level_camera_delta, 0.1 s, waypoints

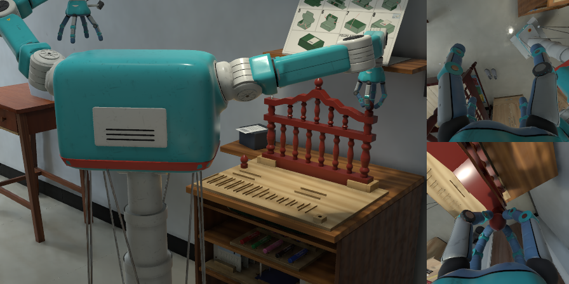R 507 443 1821, -1 100 -2, 88 0 -47, 26, tips 0 -20 122, 20 0 123, 0 20 123, -20 0 123. L -464 242 2003, 0 100 0, 99 0 -11, 126, tips 0 73 123, 73 0 123, 0 -73 123, -73 0 123. Base. Camera 746, 0 30 95, 100 1 0

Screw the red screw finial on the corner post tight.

R500500500500466501503t500498500i502500500m500502500r498500500 L500500500500500500500 B500500500
